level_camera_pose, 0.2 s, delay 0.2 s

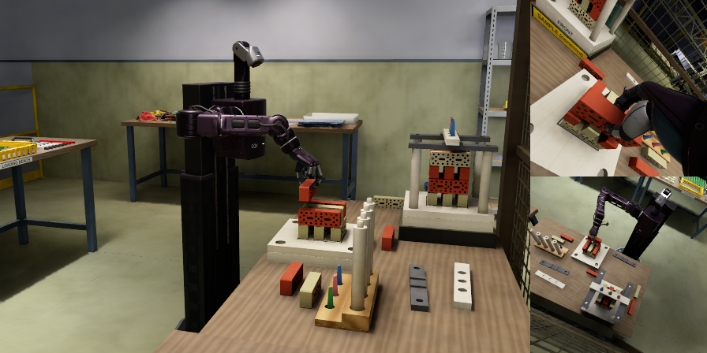R 132 371 1623, 0 100 0, 96 0 -28, 24, tips 12 21 104, 20 58 105, 5 58 105, -9 36 47, -18 35 43. Base. Camera 586, 0 21 98, 100 0 0
R533593656500600500596500472024t500500500i500500500m500500500r500500500l500500500 B500500500

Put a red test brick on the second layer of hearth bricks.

R533598655500600500596500471010t504526491i498486496m499487495r500499500
